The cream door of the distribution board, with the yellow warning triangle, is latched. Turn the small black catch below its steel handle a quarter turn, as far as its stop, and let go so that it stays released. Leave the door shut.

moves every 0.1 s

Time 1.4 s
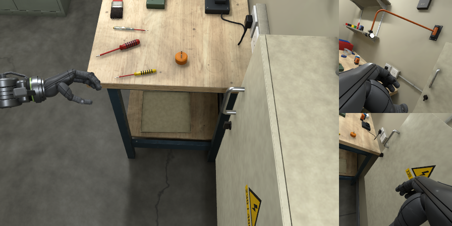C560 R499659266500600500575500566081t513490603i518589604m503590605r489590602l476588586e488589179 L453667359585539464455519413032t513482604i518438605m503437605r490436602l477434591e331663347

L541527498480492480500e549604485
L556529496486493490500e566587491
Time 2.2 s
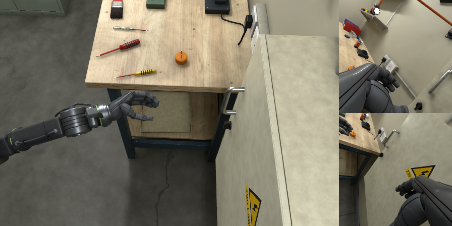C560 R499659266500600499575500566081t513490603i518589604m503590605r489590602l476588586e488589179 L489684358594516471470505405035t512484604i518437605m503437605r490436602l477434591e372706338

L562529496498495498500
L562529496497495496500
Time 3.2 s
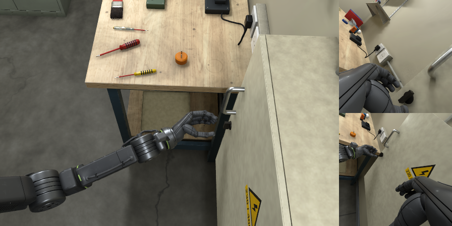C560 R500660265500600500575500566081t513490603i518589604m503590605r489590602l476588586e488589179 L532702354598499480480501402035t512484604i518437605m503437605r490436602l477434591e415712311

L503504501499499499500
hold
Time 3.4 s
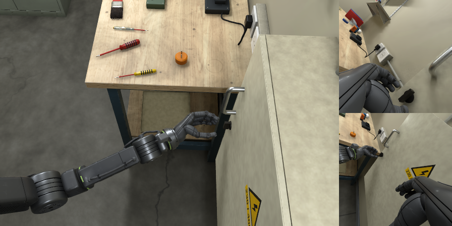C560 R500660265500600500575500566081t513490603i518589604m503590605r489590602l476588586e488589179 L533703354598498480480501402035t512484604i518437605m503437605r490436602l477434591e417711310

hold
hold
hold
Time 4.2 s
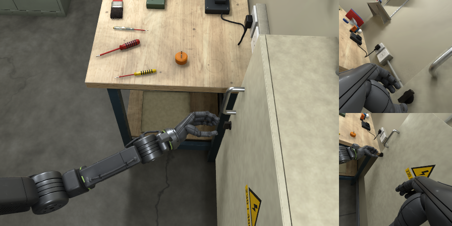C560 R499660265500600500575500566081t513490603i518589604m503590605r489590602l476588586e488589179 L533702354598498480480500402028t512481604i518440605m503440605r490440602l477439591e418710310

L513490502t500497500i500505500m500504500r500505500l500505500e513488508
L514492502t500497500i500505500m500504500r500505500l500505500e515487507
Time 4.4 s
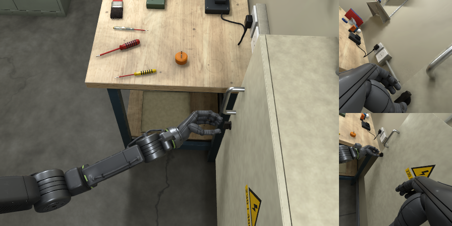C560 R499660265500600500575500566081t513490603i518589604m503590605r489590602l476588586e488589179 L536701354598498480480500402023t512479604i518444605m503443605r490444602l477442591e420709311

L513494501t500496500i500505500m500504500r500505500l500505500
L511496501t500496500i500505500m500504500r500505500l500505500
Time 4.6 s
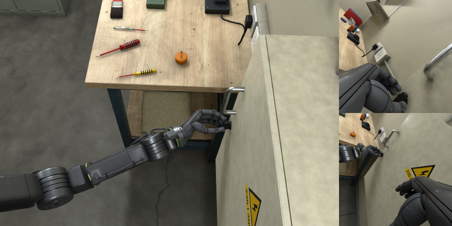C560 R499660266500600500575500566081t513490603i518589604m503590605r489590602l476588586e488589179 L539700355598498480480500402018t513477604i518447605m503445605r490447602l477446591e422707312

L507497500t500496500i500505500m500504500r500505500l500504500
L504498499t500496500i500505500m500504500r500505500l500504500
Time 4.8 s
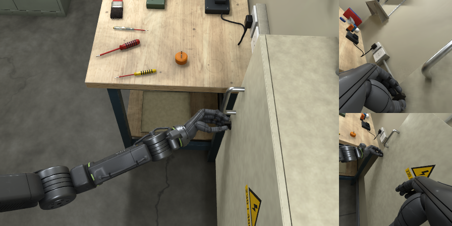C560 R500660265500600500575500566081t513490603i518589604m503590605r489590602l476588586e488589179 L540699355598498480480500402013t513474604i518450605m503448605r490450602l477449591e424705311

Lt500496500i500505500m500504500r500505500l500504500
Lt500496500i500506500m500504500r500506500l500504500
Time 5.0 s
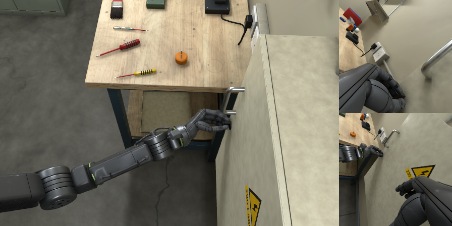C560 R499660266500600500575500566081t513490603i518589604m503590605r489590602l476588586e488589179 L541699355598498481481500402008t513472604i518453606m503449605r490453602l477451592e425705311

L500499499t500496500i500506500m500505500l500505500
Lt500501500i500501499m500505500r500501499
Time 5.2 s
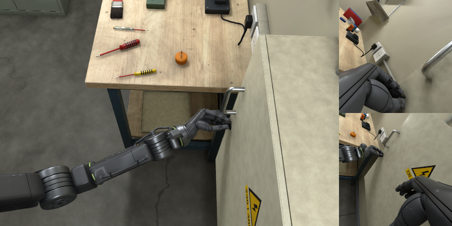C560 R499659266500600499575500566081t513490603i518589604m503590605r489590602l476588586e488589179 L541699355598498481481500402007t513472605i518455606m503451605r489455603l477454592e425705311

L500499498i500500499m500505500r500500499
Lt500500499i500500499m500506499
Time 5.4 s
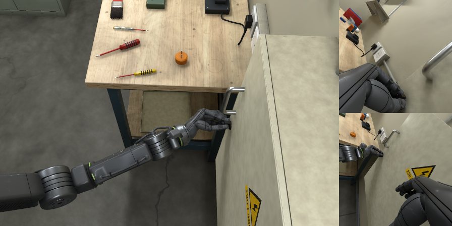C560 R499659266500600499575500566081t513490603i518589604m503590605r489590602l476588586e488589179 L540699355598498481481500402007t513473605i518456606m503452606r489455602l477456592e425705311

Lt500494499i500504499m500502499l500502500
L501499498493500501500t502476491i499514494m500506497r501502499l500504500
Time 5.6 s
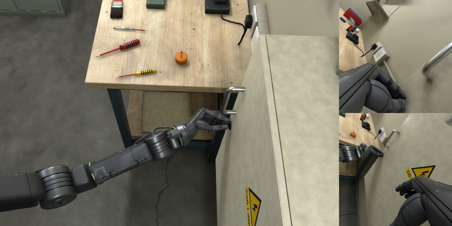C560 R499660266500600499575500566081t513490603i518589604m503590605r489590602l476588586e488589179 L541699355598498481481500402005t513473605i518456606m503455605r489455602l477456592e425705311

L500499500482500501500t505463480i497523488m501508495r501504498e494496520
L500500502464500501500t507458472i498529483m501511494r501506497
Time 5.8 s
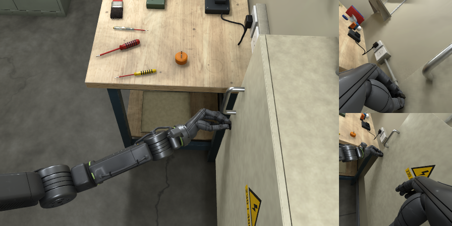C560 R499660266500600500575500566081t513490603i518589604m503590605r489590602l476588586e488589179 L541699355598498481481497402002t512471604i516456606m503455605r490455602l476458592e424705313

L500503504447500502500t508459473e492485540
L500505505434500503500i497525485
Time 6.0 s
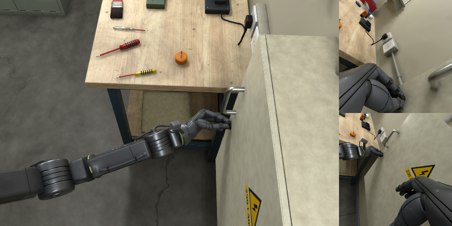C560 R499659265500600500575500566081t513490603i518589604m503590605r489590602l476588586e488589179 L541699356598493482481469407001t510471604i517460605m504456604r490453602l477460592e423703319

L499506504428501504500t511457472i497523487m500509495
L499507503425501504500t511457471i497522487
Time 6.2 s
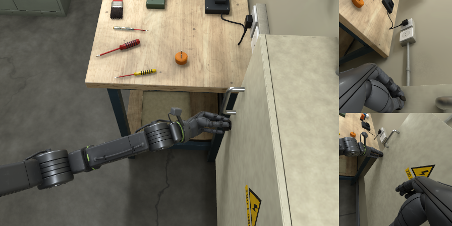C560 R499659265500600500575500566081t513490603i518589604m503590605r489590602l476588586e488589179 L541700357598489486482436426001t510472605i518460605m505456604r490453602l477460592e423700324

L500507502425501504500
L500507500430501503500
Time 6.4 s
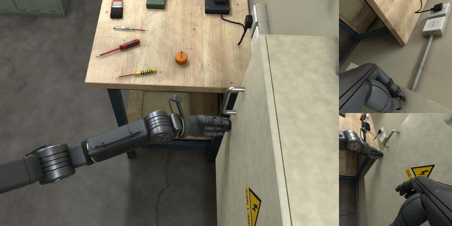C560 R499659265500600500575500566081t513490603i518589604m503590605r489590602l476588586e488589179 L541701357599487491484411458001t509472604i518461604m505456604r490453602l477460592e424697326

L499506499438501503500
L499504499450501502500
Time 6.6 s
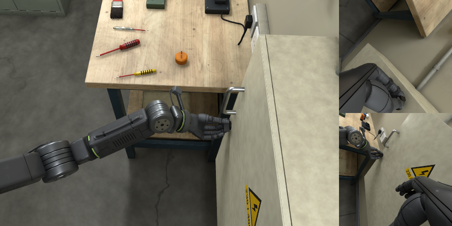C560 R499659265500600500575500566081t513490603i518589604m503590605r489590602l476588586e488589179 L541702357599487495486401493001t509472604i518461605m505456604r490453602l477460592e427695326

L499503499464501501500t512456471i497521488r501509496
L499502500478500501500
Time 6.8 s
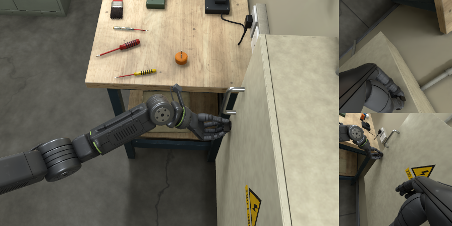C560 R499660265500600500575500566081t513490603i518589604m503590605r489590602l476588586e488589179 L541703357599487498488402516001t509472604i518461605m505456604r490453602l477460592e429693327

L499501500488500500500
Lt513457470
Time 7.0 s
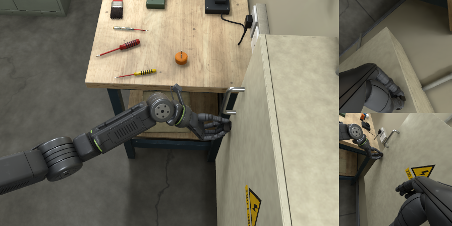C560 R499660265500600500575500566081t513490603i518589604m503590605r489590602l476588586e488589179 L541703357599487498488403523001t510472604i518460605m505456604r490453602l477460592e429692327

hold
hold
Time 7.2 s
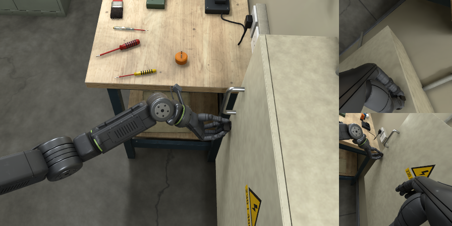C560 R499659265500600500575500566081t513490603i518589604m503590605r489590602l476588586e488589179 L541703357599487499488404525001t510472604i518460605m505456604r490453602l477460592e429692327

L499500500500500500500
hold
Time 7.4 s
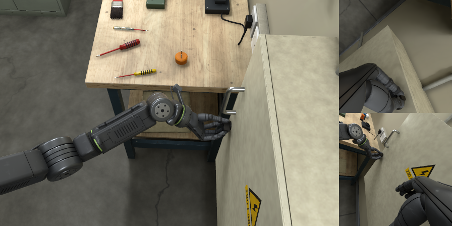C560 R499659265500600500575500566081t513490603i518589604m503590605r489590602l476588586e488589179 L541703356599487498488404525001t510472604i518460605m505456604r490453602l477460592e429692327

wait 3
Lt508473488i498513494m499505498r500505498
Lt501497500i500501500m500501500r500501500
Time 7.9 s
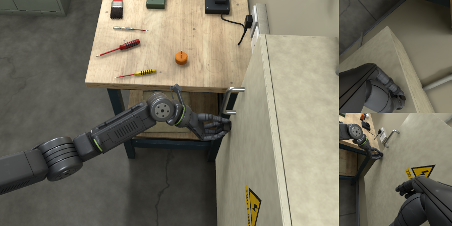C560 R499659265500600500575500566081t513490603i518589604m503590605r489590602l476588586e488589179 L541703356599488498488404525001t511472604i518460605m505456604r490453602l477460592e429692327

Lt500501500i500499500m500499500r500499500l500499500
Lt500501500i500498501m501498500r500498500l500498500
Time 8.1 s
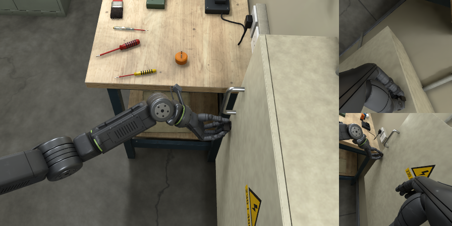C560 R499660266500600500575500566081t513490603i518589604m503590605r489590602l476588586e488589179 L541703357599488498488404525004t510474605i518460605m505456605r489452602l477460592e429692327

Lt501500499i500497501m501497500r500497500l500497500
Lt501501499i500496501m501496500r500497500l500497500
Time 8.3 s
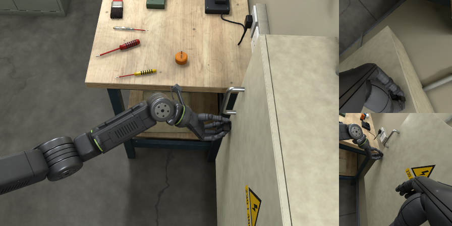C560 R499660266500600500575500566081t513490603i518589604m503590605r489590602l476588586e488589179 L541703357599488499488404525006t510475605i518459605m505455604r489451602l477458591e429692327

Lt502505499i500487500m500490501r500493500l500489500
Lt503504500i500487501m499488501r500495500l500488500
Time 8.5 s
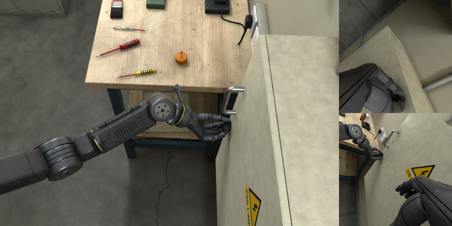C560 R499660265500600500575500566081t513490603i518589604m503590605r489590602l476588586e488589179 L541703357599487499488404526011t510477604i518455606m506452604r489448602l477454592e429692327

Lt502501500i500488500m499488501r500497500
Lt501498500i500496499m498497500l500495500
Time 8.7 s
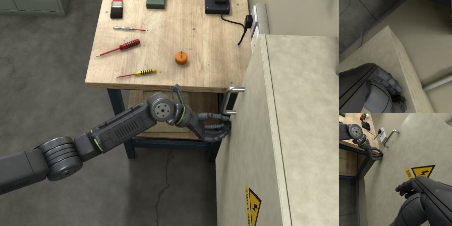C560 R499660266500600500575500566081t513490603i518589604m503590605r489590602l476588586e488589179 L541703357599487499488404526022t512479604i518446606m505443605r489445602l477446591e429692327

L496499500t500502500i500495499m499497500r500496500l500493500
L493499501t500508500i500491499m499493500r500490500l500488500
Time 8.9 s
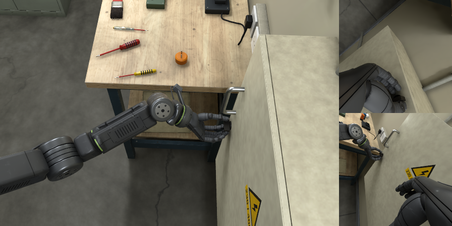C560 R500660266500600500575500566081t513490603i518589604m503590605r489590602l476588586e488589179 L541703357599487499488404526022t512478604i518445606m504442605r489445602l477445592e429692327

L486499501499500500500t500514500i500485500m500487500r500489500l499485500
L475499502t500517500i500483500m500484500r500487500l500484499
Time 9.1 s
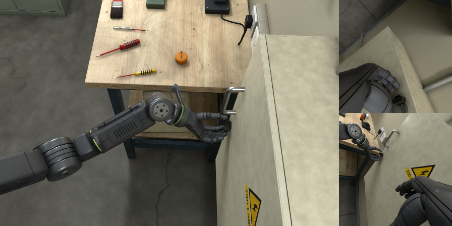C560 R499660265500600500575500566081t513490603i518589604m503590605r489590602l476588586e488589179 L540703357599488499488404526037t512485604i518436605m503435605r489436602l476434592e428693327

L464499502t500518500i500483500m500483500r500484500l501485497
L455500502t500518500i500485500m500483500r500482500l501486495
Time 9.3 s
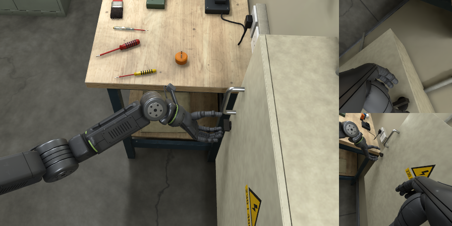C560 R500660265500600500575500566081t513490603i518589604m503590605r489590602l476588586e488589179 L535703357599488499488404526059t512496604i518425606m504424605r489428603l476423591e424697327

L454499501t500514499i500486499m500486500r500485500l500489495
L459499501m500492500r500491499
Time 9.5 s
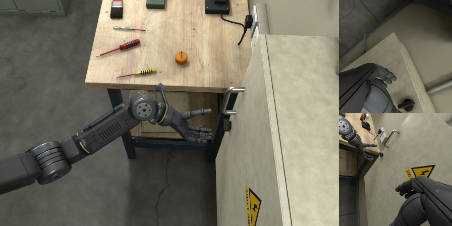C560 R499660266500600500575500566081t513490603i518589604m503590605r489590602l476588586e488589179 L529703358599488499489404526077t512505604i518417606m503416605r489418603l477417588e418702327

L470499501r500494499
L482499501
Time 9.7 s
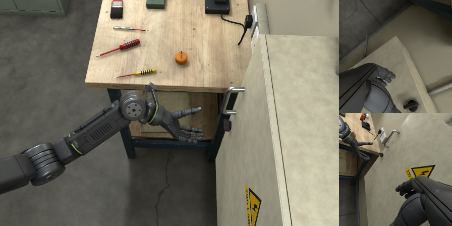C560 R499659266500600500575500566081t513490603i518589604m503590605r489590602l476588586e488589179 L522703358599488499488404526081t512510603i518411604m503411605r489412602l476413586e413705327

L492500500l500499500
hold
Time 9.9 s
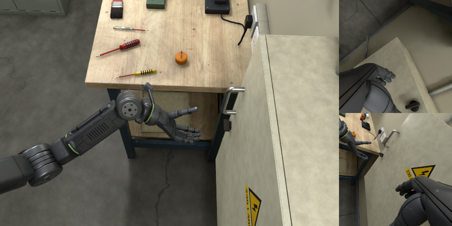C560 R499660266500600500575500566081t513490603i518589604m503590605r489590602l476588586e488589179 L520703358599488499489404526081t512510603i518411604m503410605r489410602l476412586e412705328

hold
hold
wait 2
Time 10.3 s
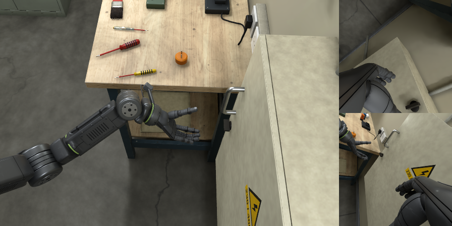C560 R499660266500600500575500566081t513490603i518589604m503590605r489590602l476588586e488589179 L520703358599488499488404526081t512510603i518411604m503410605r489410602l476412586e412706328

L498498499
hold
hold
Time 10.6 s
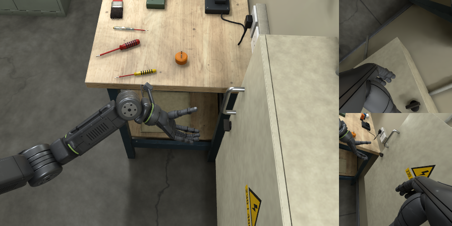C560 R499660266500600500575500566081t513490603i518589604m503590605r489590602l476588586e488589179 L520703358599488499488404526081t512510603i518411604m503410605r489410602l476412586e411706328

L498499500
hold
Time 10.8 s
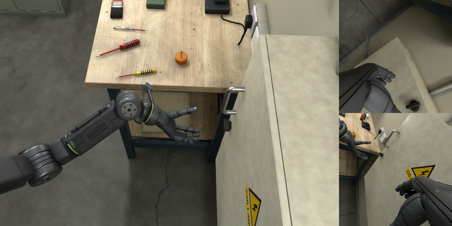C560 R499660266500600500575500566081t513490603i518589604m503590605r489590602l476588586e488589179 L520703358599488499488404526081t512510603i518411604m503410605r489410602l476412586e411706328

hold
hold
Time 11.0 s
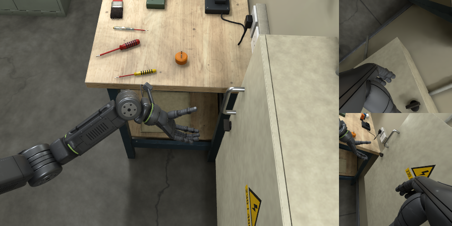C560 R499660266500600500575500566081t513490603i518589604m503590605r489590602l476588586e488589179 L519703358599488499488404526081t512510603i518411604m503410605r489410602l476412586e411706328

hold
hold
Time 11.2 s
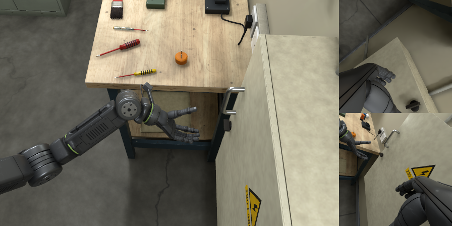C560 R499660266500600500575500566081t513490603i518589604m503590605r489590602l476588586e488589179 L519703358599488499488404526081t512510603i518411604m503410605r489410602l476412586e411706328

done
